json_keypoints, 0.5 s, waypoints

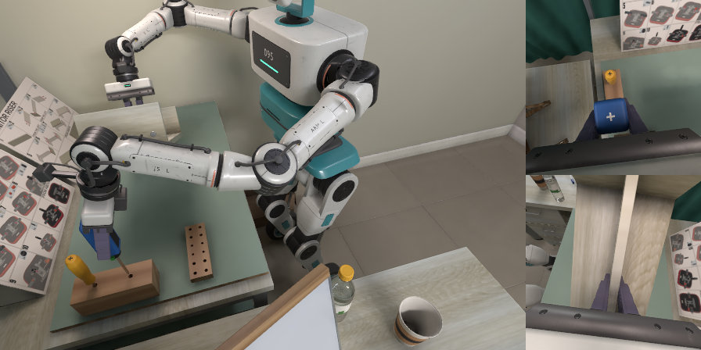R 525 -156 993, 12 49 -86, 97 -26 -1, 16. L 686 209 990, 30 -7 -95, -21 -98 0, 42. Base. Camera 541 703 1534, -33 -65 -69, -88 48 -4
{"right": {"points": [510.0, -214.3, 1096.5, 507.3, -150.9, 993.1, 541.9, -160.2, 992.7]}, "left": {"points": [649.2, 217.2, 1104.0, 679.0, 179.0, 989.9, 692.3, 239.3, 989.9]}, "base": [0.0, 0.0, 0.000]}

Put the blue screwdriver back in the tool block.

{"right": {"points": [489.0, -207.9, 1081.9, 503.7, -115.6, 1006.0, 519.3, -126.0, 999.0]}, "left": {"points": [647.9, 216.9, 1083.7, 679.5, 183.0, 970.0, 690.6, 233.9, 969.8]}, "base": [0.0, 0.2, 0.001]}
